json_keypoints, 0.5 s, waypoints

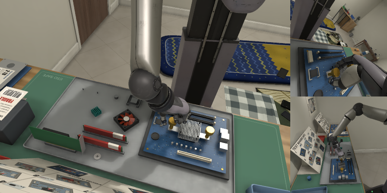R 458 -242 870, 1 0 -100, -29 96 -1, 30, tips 12 18 104, 20 61 105, 6 61 106, -8 34 55. Base. Camera 832 -347 1361, -69 4 -73, 0 100 6
{"arm": {"points": [457.7, -241.1, 989.9, 465.6, -265.8, 870.1, 451.1, -217.6, 869.8], "thumb": [12.5, 17.7, 104.4], "index": [19.9, 60.8, 105.5], "middle": [5.6, 60.6, 105.7], "ring": [-8.2, 33.8, 55.2]}, "base": [0.0, 0.0, 0.000]}

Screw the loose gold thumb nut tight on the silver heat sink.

{"arm": {"points": [458.3, -240.3, 990.3, 474.1, -251.3, 870.3, 442.3, -230.4, 870.2], "thumb": [12.6, 23.8, 104.4], "index": [20.0, 55.0, 104.7], "middle": [5.6, 56.1, 104.9], "ring": [-8.2, 33.3, 55.6]}, "base": [0.0, 0.1, 0.000]}
